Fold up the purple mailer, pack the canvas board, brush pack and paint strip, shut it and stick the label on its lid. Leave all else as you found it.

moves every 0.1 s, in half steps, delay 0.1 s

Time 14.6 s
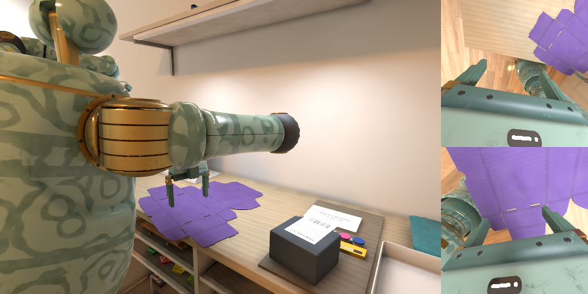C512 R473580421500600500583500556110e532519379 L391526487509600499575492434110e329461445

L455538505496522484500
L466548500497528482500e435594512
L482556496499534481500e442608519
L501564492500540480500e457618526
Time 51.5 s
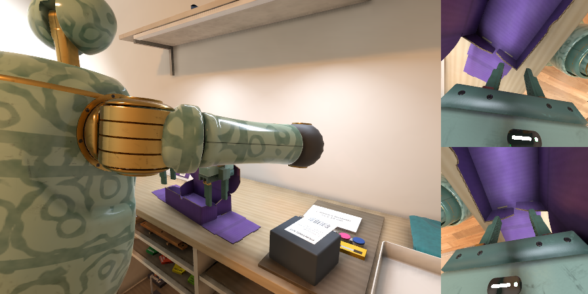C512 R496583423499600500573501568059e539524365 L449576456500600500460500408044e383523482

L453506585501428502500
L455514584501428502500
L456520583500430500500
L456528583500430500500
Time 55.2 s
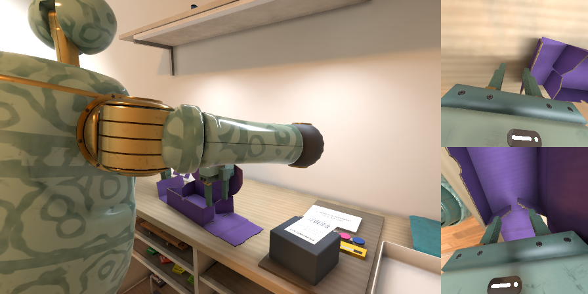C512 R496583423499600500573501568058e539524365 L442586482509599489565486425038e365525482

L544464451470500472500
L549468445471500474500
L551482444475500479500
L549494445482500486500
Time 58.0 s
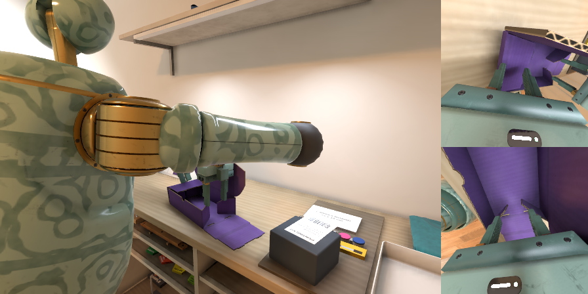C512 R495583423498600499579502562057e539523365 L466579459535589471556455430037e375530481

hold
L507530495497500500479
L507528495498500501500
L505526497510500507500
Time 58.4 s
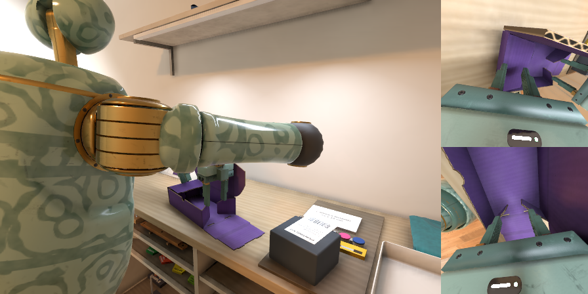C512 R495583423497600499579502562057e539523365 L466579459534589470556455430017e375530481

L501520502524500517500
L501518502529500523500
L502518503530500525500
L501514504531500527500
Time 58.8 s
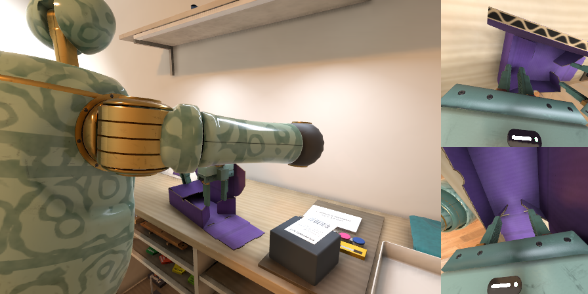C512 R495583423497600500579503562057e539523365 L466580458523596485560474424016e382526482

L499512506529500523500
L501510504520500515500
hold
hold
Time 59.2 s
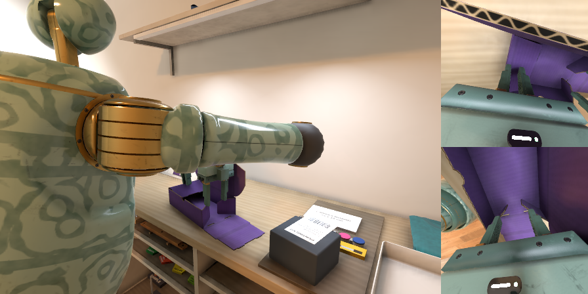C512 R495583423497600500579502562057e539523365 L466581458509600502562495422016e392520481

hold
L500510503504500502530
L500512503505500504500
L500518503498500501500
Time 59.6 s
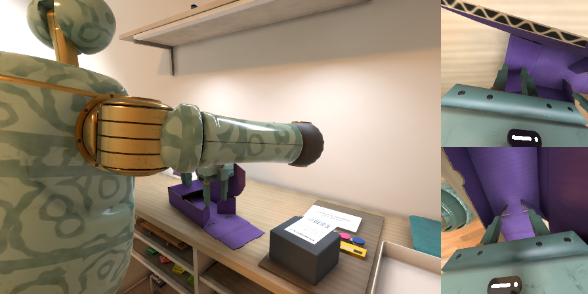C512 R495583423497600499579502562057e539523365 L466581459509600504562497422043e393519480

L500522503490500493500
L503526500486500483500
L507530500485500479500
L509532499488500484500
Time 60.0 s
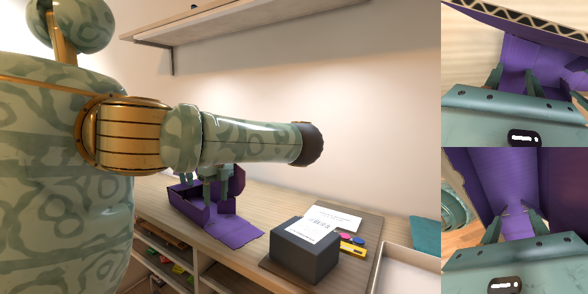C512 R495583423498600500579502562057e539523365 L466581459515599498562489422047e390521481

hold
hold
hold
L507532500495500496500
L507530500
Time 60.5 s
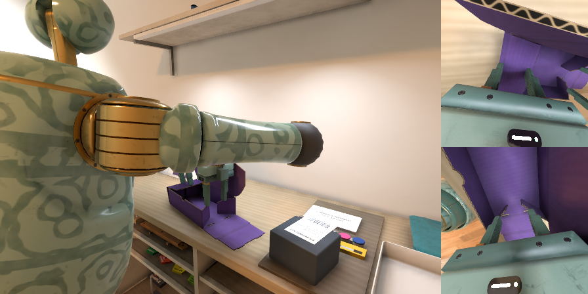C512 R495583423498600500579502562057e539523365 L466580459519598496561485423047e387523481

L504514499492502499500
L500496503490502500500
L496472505484502499500
R503522493 L489448508481502494500
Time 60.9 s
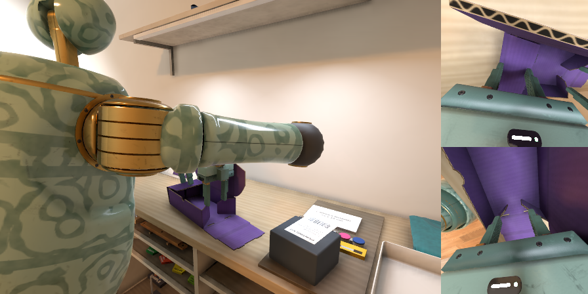C512 R495583423497600499579502562057e539523365 L466580459517598493561484423046e387522482

L483434514474502491500
L482438516473504493500
L488462511482504496500
hold
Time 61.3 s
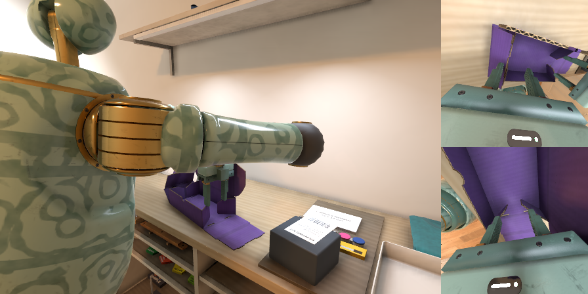C512 R495583423498600500579502562057e539523365 L463568461521595476559468426046e380519483

hold
hold
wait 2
L500504500
hold
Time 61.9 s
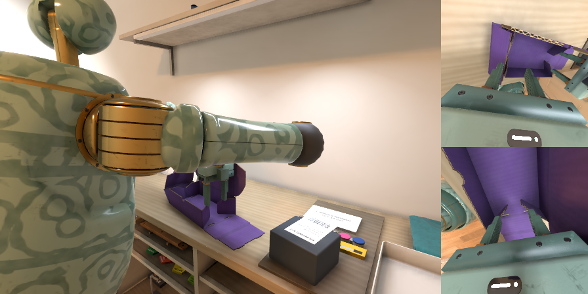C512 R495583423498600500579502562057e539523365 L462566461521594473558466426046e379518483

hold
hold
L478506531501500502508
L456512559502500503500
L449522566503498505500
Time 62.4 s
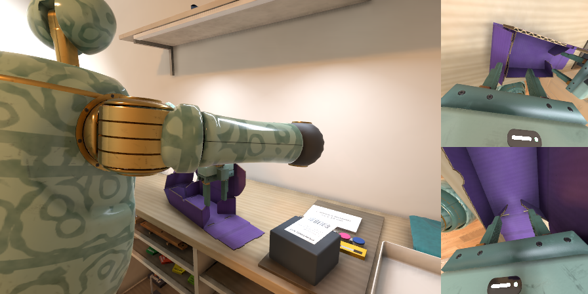C512 R495583423498600500579502562057e539523365 L459567466521594474558467426054e374519483

L457532553506500505500
L474546533505500504500
L493554510
L507550495
